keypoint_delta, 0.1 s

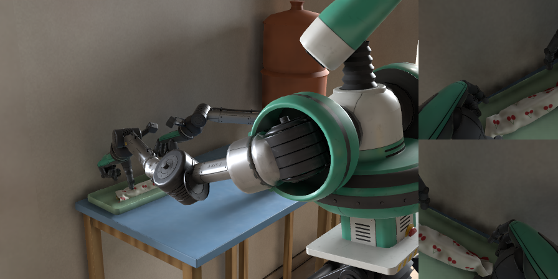R -153 607 1595, -20 97 -10, -71 -7 70, 42, tips 15 8 124, 15 85 125, 6 44 74, -10 40 66, -22 39 60. L -266 607 1475, 12 97 23, 71 8 -70, 41, tips 15 -8 124, 15 -85 125, 6 -44 74, -10 -40 65, -21 -39 60. Base. Camera 665, 0 31 95, 100 1 0

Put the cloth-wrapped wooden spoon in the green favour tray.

R515454486495502502489496508t500500500i500501500m500500500r500501500l500500499 L514454486495501505495497505t500499500i500500500m499500500r500500500l500500500 B500500500
